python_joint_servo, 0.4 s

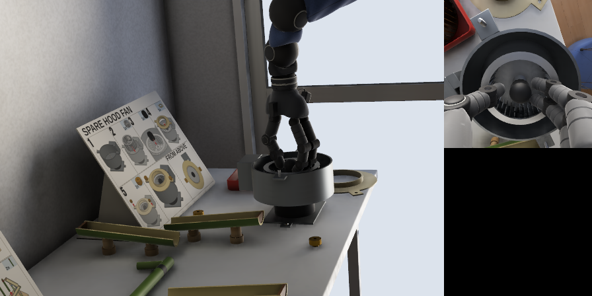R joints 129 39 -131 110 -68 23 -7, 731 -280 923, -1 -1 -100, -94 33 0, 42, tips 0 -33 177, 15 31 178, -15 32 178. Torso joints 541. Base. Camera 38 1237 1412, 48 -84 -26, -87 -48 -9
arm.servo_j([2.260, 0.684, -2.286, 1.915, -1.182, 0.403, -0.115])
arm.gripper.move(0.042)
arm.move_thumb(0.000, -0.033, 0.177)
arm.move_index(0.015, 0.031, 0.178)
arm.move_middle(-0.015, 0.032, 0.178)
torso.move(0.541)
base.move(0.000, 0.000, 0.000)

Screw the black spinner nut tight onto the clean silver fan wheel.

arm.servo_j([2.304, 0.651, -2.357, 1.925, -1.115, 0.423, -0.888])
arm.move_middle(-0.015, 0.031, 0.178)
